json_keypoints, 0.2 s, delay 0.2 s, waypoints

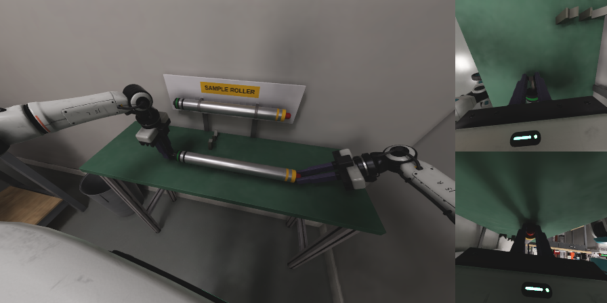R 548 -110 26, -9 81 -58, -99 -11 0, 23. L 488 414 31, 14 2 -99, 98 11 14, 21. Base. Camera 147 28 480, 67 24 -70, 34 -94 0
{"right": {"points": [559.0, -207.9, 95.1, 569.2, -108.0, 25.9, 526.5, -112.8, 26.0]}, "left": {"points": [471.6, 411.0, 149.9, 508.4, 416.0, 33.9, 467.6, 411.4, 28.2]}, "base": [0.0, 0.0, 0.000]}

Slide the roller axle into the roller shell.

{"right": {"points": [559.1, -206.4, 95.1, 563.9, -107.2, 25.9, 532.1, -110.8, 25.9]}, "left": {"points": [474.6, 389.5, 150.5, 500.8, 392.9, 33.0, 480.8, 390.7, 30.3]}, "base": [-0.2, 0.0, 0.000]}
